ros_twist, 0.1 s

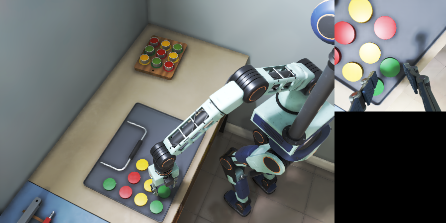R 110 620 840, 0 0 -100, -18 -98 0, 62. Base. Camera -281 912 2072, 45 -35 -82, -62 -79 0

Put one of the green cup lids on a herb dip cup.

twist: {linear: {x: -0.001, y: -0.002, z: -0.081}, angular: {x: 0.00, y: 0.00, z: 0.00}}
gripper: {position: 0.062}
cmd_vel: {linear: {x: 0.000, y: 0.000}, angular: {z: 0.00}}
